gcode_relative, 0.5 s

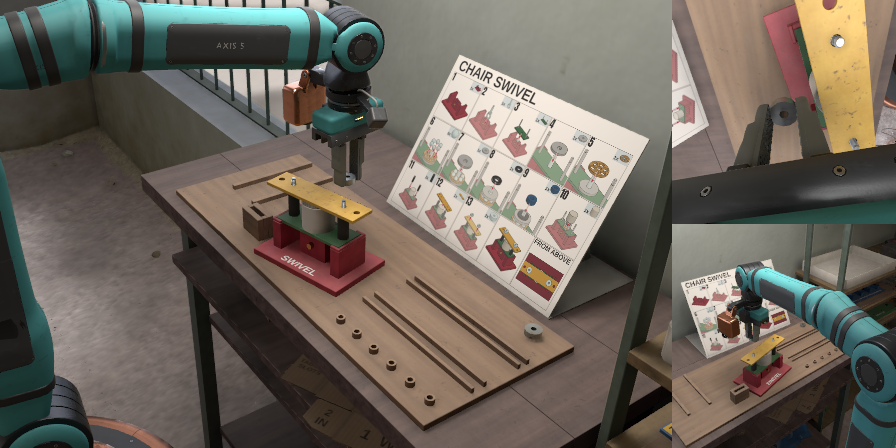R 576 -148 152, 1 0 -100, -100 0 -1, 23. Camera -212 -989 757, 57 63 -52, 74 -67 0

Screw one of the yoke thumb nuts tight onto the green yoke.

G91 G1 X-39.5 Y-35.7 Z19.2 A-0.2 B0.1 C39.6 S13.6
